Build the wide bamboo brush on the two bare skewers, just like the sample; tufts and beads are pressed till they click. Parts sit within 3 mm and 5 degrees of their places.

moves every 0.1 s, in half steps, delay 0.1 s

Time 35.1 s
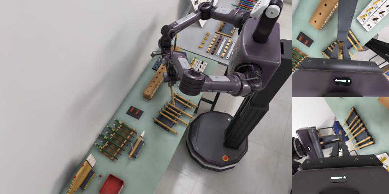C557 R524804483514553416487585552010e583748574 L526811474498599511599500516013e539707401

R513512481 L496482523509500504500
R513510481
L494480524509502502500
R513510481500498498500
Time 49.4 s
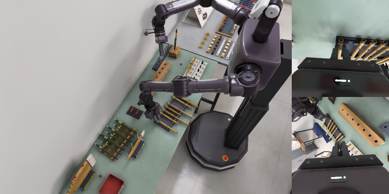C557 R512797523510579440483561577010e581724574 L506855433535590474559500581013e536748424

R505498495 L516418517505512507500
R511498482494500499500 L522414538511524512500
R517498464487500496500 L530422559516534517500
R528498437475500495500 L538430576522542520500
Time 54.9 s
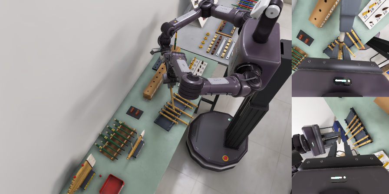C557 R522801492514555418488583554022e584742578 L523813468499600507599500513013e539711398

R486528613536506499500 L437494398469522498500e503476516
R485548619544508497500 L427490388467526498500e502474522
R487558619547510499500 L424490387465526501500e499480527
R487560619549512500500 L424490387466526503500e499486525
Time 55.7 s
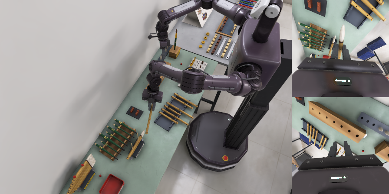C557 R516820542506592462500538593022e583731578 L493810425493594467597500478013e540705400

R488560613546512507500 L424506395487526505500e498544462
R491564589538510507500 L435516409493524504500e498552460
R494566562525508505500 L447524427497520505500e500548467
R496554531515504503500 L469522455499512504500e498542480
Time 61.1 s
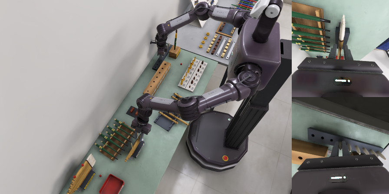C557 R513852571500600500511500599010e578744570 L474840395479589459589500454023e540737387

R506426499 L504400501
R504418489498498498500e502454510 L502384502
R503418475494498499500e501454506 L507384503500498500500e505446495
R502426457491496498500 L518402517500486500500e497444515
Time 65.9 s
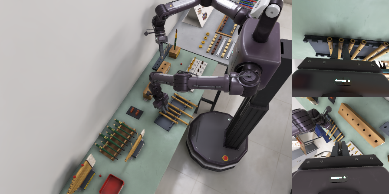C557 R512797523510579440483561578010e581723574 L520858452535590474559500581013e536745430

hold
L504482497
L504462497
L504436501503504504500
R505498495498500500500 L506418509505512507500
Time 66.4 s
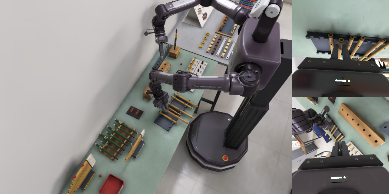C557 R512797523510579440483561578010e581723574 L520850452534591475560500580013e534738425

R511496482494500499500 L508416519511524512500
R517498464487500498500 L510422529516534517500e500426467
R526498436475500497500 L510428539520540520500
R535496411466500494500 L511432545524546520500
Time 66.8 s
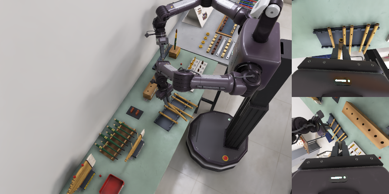C557 R515796514511572432484569571010e582728576 L521833458516597480577500564013e534722416

R539500400464502493500 L513434544528548517500
R536504403468502494500 L513434546530546516500
R526512417479500496500 L513436544529544513500
R518518435487500498500 L512442540528540509500e517466462
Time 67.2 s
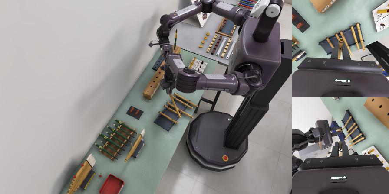C557 R522798494514555418487583554010e584741578 L524818469500600498595501532013e537712406

R512516457 L510458531522528506500
R507510476 L510474518513516504500
R504504489 L504486509506508501500
R503504495 L503494504502504500500
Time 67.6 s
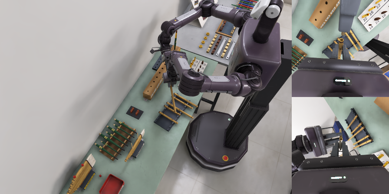C557 R523801488514553416488585552010e584745576 L526812473498599510598500517013e539708401

hold
hold
L504500497500500500500
hold
L502498500
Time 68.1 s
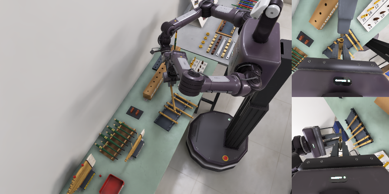C557 R523801488514553416488585552010e584745576 L526812474498599510599500517013e539708401

hold
R502498502
hold
hold
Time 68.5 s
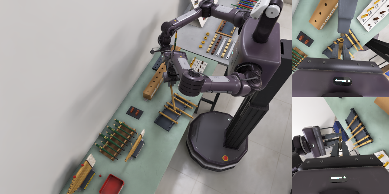C557 R523801488514553416488585552010e584745576 L526811474498599510599500517013e539708401

hold
R503500495
R504504489
R505508483
R506510480
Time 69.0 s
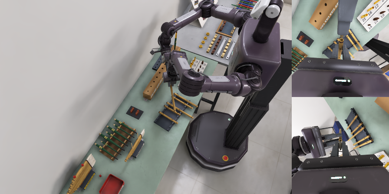C557 R523802486514553416488585552010e583746575 L526811474498599510599500517013e539708401

R507510482e492500491
R505506487
hold
hold
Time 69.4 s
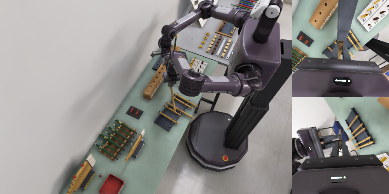C557 R524804483514553416488585552010e583746575 L526811474498599510599500517013e539708401

hold
R507504493500498500500 L501496506502500502500
R509508484 L500490510504502501500
R511510482500498500500 L497488515506502501500
R513510481 L496482523509502502500
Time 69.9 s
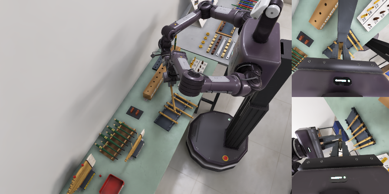C557 R524804482514553416487585552010e582747574 L526811473498599510599500516013e539708401

R515510481
L496482523
hold
hold
R508506488 L498490511504500501500
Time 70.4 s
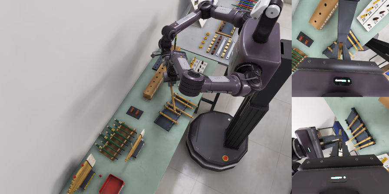C557 R524804483514553416487585552010e583747575 L526811474498599511599500516013e539708401

R503500495500500500512 L502498500500500502500
R504500497 L504500497500500500500
hold
R502498500
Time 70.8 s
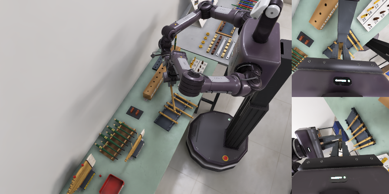C557 R524804482514553416487585552015e583747574 L526811474498599511599500516013e539708401

hold
hold
R500498502 L502500498
R499488515 L501502496
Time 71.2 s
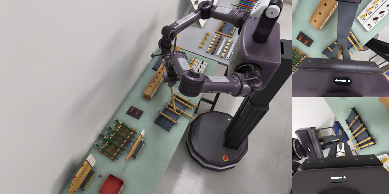C557 R524804482514553416487585552022e583747574 L526811474498599511599500516013e539709401

R496480533 L500504488498500500500
R493474565506502499500 L489504465492506500500
R490480594514504497500 L476502442485512499500
R490502612525508495500 L455498419479518498500
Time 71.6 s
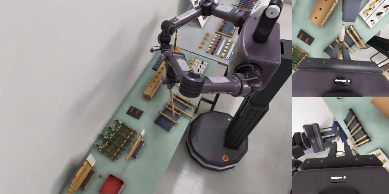C557 R522800493513556418488583555022e584744577 L523813468499600506599500513013e539709400

R491530620537510491500e499452504 L437494398471522498500e499494506
R491548626545514491500e492454500 L427490388465524499500
R491558628549518492500 L424490387464526501500
R493562630550520494500 L422490387466528503500
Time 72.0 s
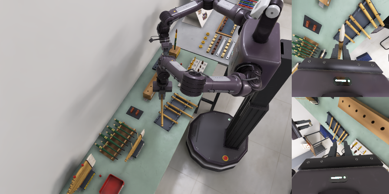C557 R520809524510579439501561579022e586733580 L506811443499598481600500493013e540706400

R494560632550520496500 L422490387470528504500
R494558634551522498500 L420492387477528507500e497508496
R492558632549522500500 L420496387481528506500e497518484
R491558628549524500500 L421500389485528505500e497528474
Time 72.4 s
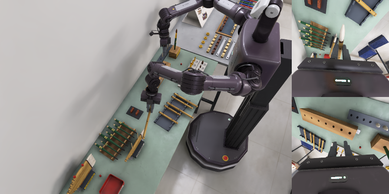C557 R518823554504595470517529594022e586731581 L488810419490593465596500473013e540706399

R492560622547522503500 L422506393487528507500e499538464
R495566599538518505500 L433516407491524506500e499546464
R498568570525514505500 L447524427495518503500e500554467
R499554537515508503500 L469520455498512502500e496542482
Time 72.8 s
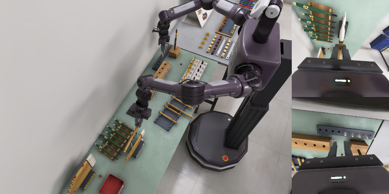C557 R517837576500600497531503595022e585735579 L473813399481590461590500456013e540715390

R501536514 L488516480e497526495
R503518504502500502500 L497508495500502502500e496518501
R504508499 Le495518503
hold
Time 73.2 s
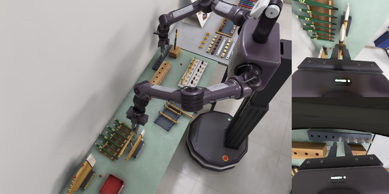C557 R516842577500600500532500595022e583738577 L471816396480590462589500454013e541719387

L504500499
hold
hold
hold
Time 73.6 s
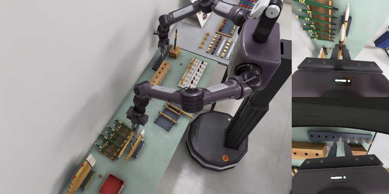C557 R516842577500600500532500595022e583738577 L471816396480590462589500454013e541719387

hold
hold
L502498502
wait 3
L512496498
L517496495
L518500490
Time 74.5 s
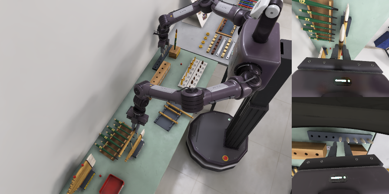C557 R516842577500600500532500595022e583738577 L472816396480590462589500454013e541719386

L519506492
L513508495
L506510499
L504510499e493520505
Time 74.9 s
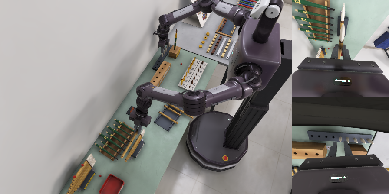C557 R516842577500600500532500595022e583738577 L475818395480590462589500454013e542720384

L504510499e495522503
L504508499e493514507
L502506500500500500500e494510509
hold
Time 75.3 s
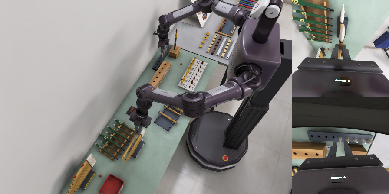C557 R516842577500600500532500595022e583738577 L475820395480590462589500454013e542723383

R504500501
hold
hold
L504510499
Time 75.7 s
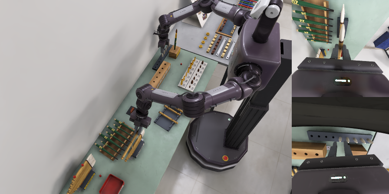C557 R516842577500600500532500595022e583738577 L474820395480590462589500454013e542723383

R504500499 L504528499498500500500
R504510499 L502552502496500501500e488538521
R504524501 L502566502496500503500e486550521
R504542501 L502566502e490546520
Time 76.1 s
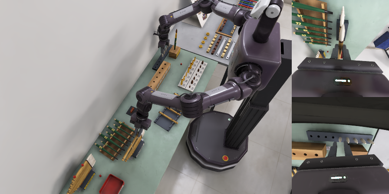C557 R516845577500600500532500595022e583739577 L475831395480589460589500454013e540729386

R504552499 L502554500498502502500
R502544500 L504534501
R504530499 L504516501
R504512499 L504504501
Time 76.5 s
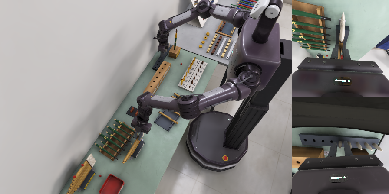C557 R516855577500600500532500595022e581746573 L474840395478589459588500453013e539735388

R504502501
R504498501
R504498501500500500478 L502498502500500500510
hold
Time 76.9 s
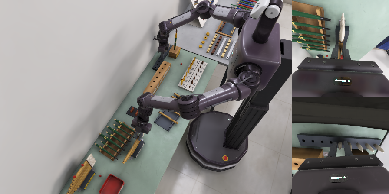C557 R517855578500600500532500595022e581746573 L475840395478589459588500453013e539735388

hold
hold
R504498499
hold
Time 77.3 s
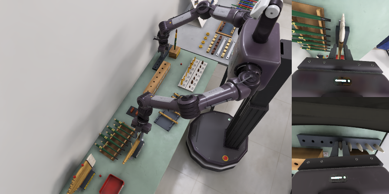C557 R516855577500600500532500595010e581746573 L475840395478589459588500453023e539735388

hold
hold
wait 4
R506484501 L504480499
R506466501 L504458499
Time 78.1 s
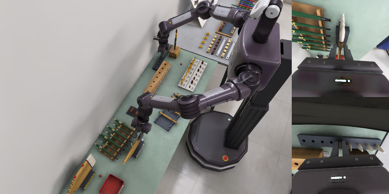C557 R517855577500600500532500595010e582745574 L475840395478589459588500453023e540734388

R504440499e502462510 L504426499
R503420495 L504400501500498500500
R502412481496498499500 L507386505500496500500
R501416463493494497500 L513390512500492498500
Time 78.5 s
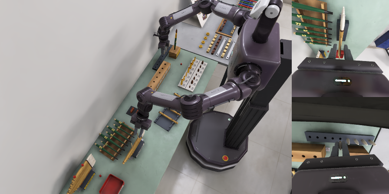C557 R517841577500600500531500595010e584736579 L475822395478589459589500454023e542725382

R499424443489492498500 L529416535500478498500e491460528
R495434425487490498500 L547448560502464500500e481448559
R496440419485488497500 L565474583500452500500e475444589
R498440417481486498500 L578490597500442498500e475450609
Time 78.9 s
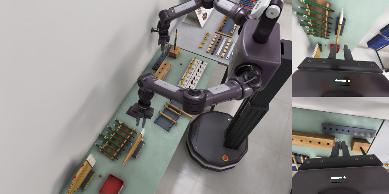C557 R516827565501600493526507596010e585730579 L481807402485589457595500468023e541716387

R498442421477484498500 L583500602500438498500e481466608
R499446425473480499500 L583506602500440500500e485484599
R500450427470478502500 L581524600502442500500e490494594
R498452431468476502500e487484484 L576540597502442500500e493504589
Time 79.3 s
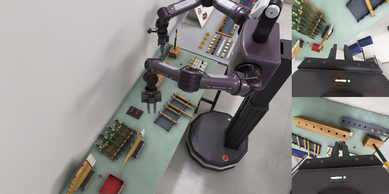C557 R514814548504597477514522596010e583726577 L498806424505589455599500512023e538708408

R499452433466474503500e486480482 L574554593502444500500e489530569
R499452433466476505500e487490484 L571566592502448500500e486556554
R499456435467478507500e489500488 L571570590502448500500e489558547
R498458441469480506500 L569568588502448500500e492558540
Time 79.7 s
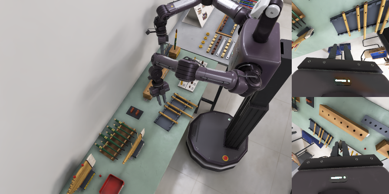C557 R513804533507589455495546589010e582723576 L514818444523589461586500552023e536713422

R502468457476486505500 L560570578502454502500e494564534
R503480473486492503500 L549574564502462502500
R503490485494496501500 L533578540502476500500
L516576517502488500500
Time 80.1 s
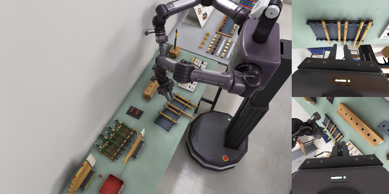C557 R513797523510579440483561578010e581723574 L528836463535590473561500579023e535729431

L507560505
L502538500
L502516498
L502502498500500502500
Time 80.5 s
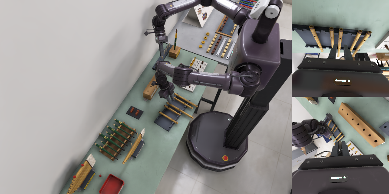C557 R513797523510579440483561578010e581723574 L529847465536590474559500581023e535736433

hold
hold
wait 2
R503498495 L503500495
hold
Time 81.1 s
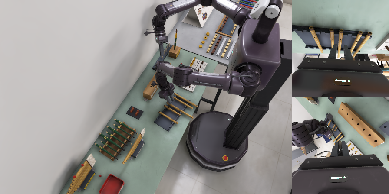C557 R513797523510579440483561578010e581723574 L529848464536590474559500581023e535737433

R503500495
L502498498
R502498498
hold
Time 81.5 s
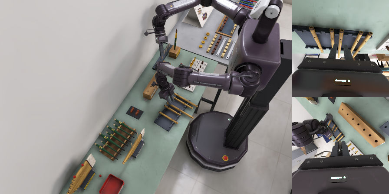C557 R513797523510579440483561578010e581723574 L529848464536590474559500581023e535737432

L502504498
L502512498
L504524497
L502538498
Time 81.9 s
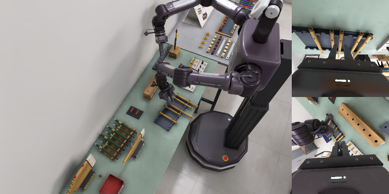C557 R512797523510579440483561578010e581723574 L529851464536590474559500581023e536739434

L502538498
L502528498
L502516498
L504506497
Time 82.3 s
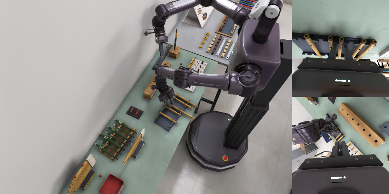C557 R512797523510579440483561578010e581723574 L529857464536590474559500581023e537743436

hold
hold
L502498498500500500478
hold
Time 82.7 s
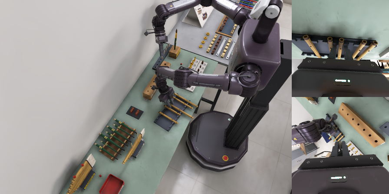C557 R512797523510579440483561578010e581723574 L529858464536590474559500581023e537744436

hold
hold
hold
hold
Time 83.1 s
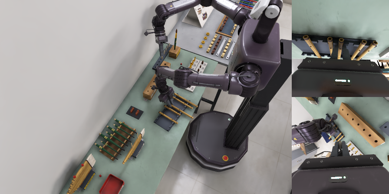C557 R512797523510579440483561578010e581723574 L529858464536590474559500581013e537744436

hold
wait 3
L502482500
R502498498498500502500 L502462500
L502436498503506504500
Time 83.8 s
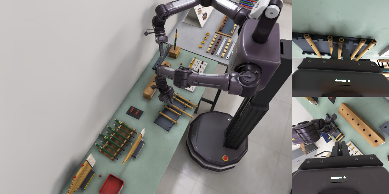C557 R512797523510579440483561577010e581724574 L529854464535590474559500581013e536741434

R505498495 L500418500505512507500
R511496482494500499500 L497416505511522512500
R515496464487500496500 L496422509516534517500
R526498434476500494500 L495428513520542520500e502426461
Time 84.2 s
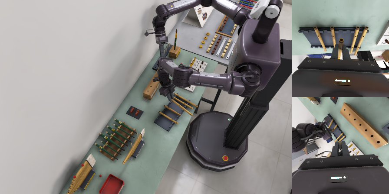C557 R514796519511576436483565574010e582725576 L528836466522595477572500570013e534726425

R535498407466500494500 L493432518524546520500
R539500400464502495500 L494434520528546517500
R536504403468502494500e505556505 L494434520530546516500
R528512417479500496500e500544492 L496438519529544515500
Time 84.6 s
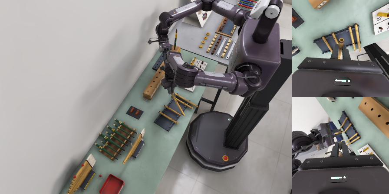C557 R521797499513558419487582556010e585738579 L526822470503600493592500540013e536712413

R519518433487500498500 L498442519528540509500
R512518457 L500458512521530504500
R506512476 L499474506513518504500
R504504489 L501488504507508503500
